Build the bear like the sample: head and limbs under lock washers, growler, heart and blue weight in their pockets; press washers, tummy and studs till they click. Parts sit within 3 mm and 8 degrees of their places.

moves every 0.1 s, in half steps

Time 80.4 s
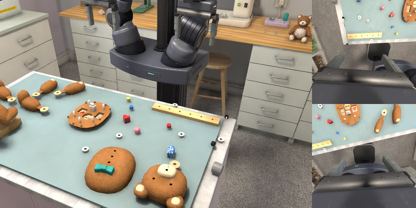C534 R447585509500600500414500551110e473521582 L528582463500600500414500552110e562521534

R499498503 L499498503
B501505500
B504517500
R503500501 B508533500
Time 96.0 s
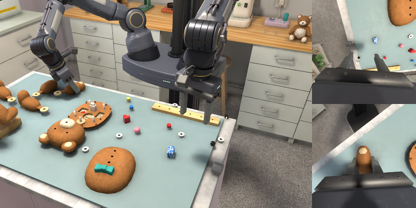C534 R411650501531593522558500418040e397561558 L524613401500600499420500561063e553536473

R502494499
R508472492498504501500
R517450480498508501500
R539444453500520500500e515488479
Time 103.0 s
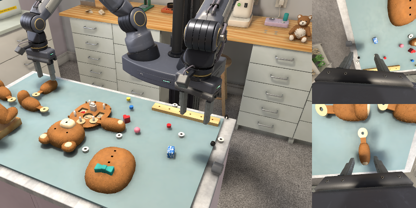C534 R382639504500600500408500539058e416537560 L524613401500600499420500561063e553536473

hold
hold
hold
hold
R502498499
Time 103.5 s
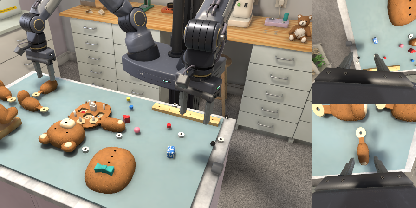C534 R381639504500600500408500540058e416537560 L524613401500600499420500561063e553536473

R504498498
hold
hold
hold
R501526502
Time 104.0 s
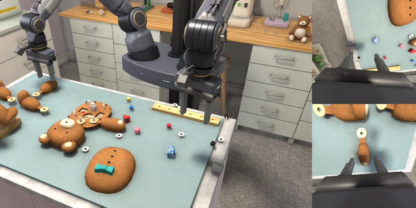C534 R382639504500600500408500540058e416537560 L524613401500600499420500561063e553536473

R503552501501498502500
R503558503
R501544502
R499526503
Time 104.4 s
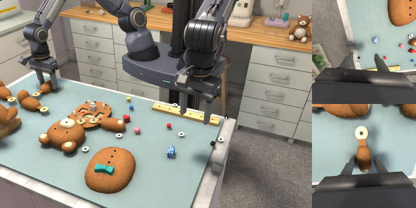C534 R382650504500600500408500539058e413541556 L524613401500600499420500561063e553536473

hold
hold
hold
R503498501
R503498501500500500460
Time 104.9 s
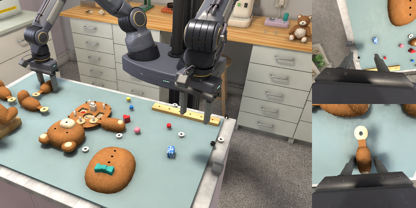C534 R382651504500600500408500539058e413542556 L524613401500600499420500561063e553536473

R501498502500500500460
R501498502500500500460
hold
R501498502500500500460
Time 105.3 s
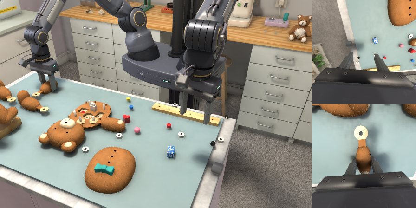C534 R382651504500600500408500539040e413542556 L524613401500600499420500561063e553536473

R501498502500500500490
R503494501500500500490
R505474496500496500490
R510452487500486500500e508488514
R522446465500466500500
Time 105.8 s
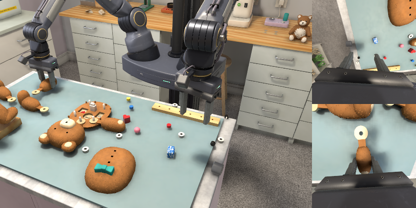C534 R383646502500600500406500535040e414540557 L524613401500600499420500561063e553536473

R533454445500446500500
R542470430500432500500
R545482427500430500500
R547490426500428500500
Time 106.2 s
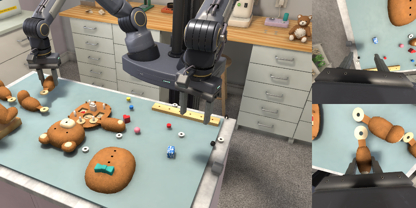C534 R391639488500600501401500490040e415541553 L524613401500600499420500561063e553536473

R547492426499428498500
R545492427497428499500
R545494427498428501500
R544500429500432500500
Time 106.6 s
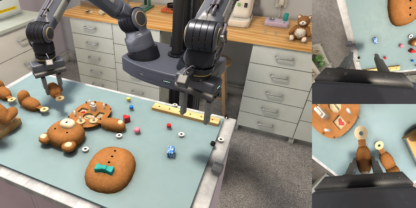C534 R401637472500600500421500439040e415547543 L524613401500600499420500561063e553536473

R540510435500438500500
R531522450498450501500
R518530471498470501500
R508520488500486500500
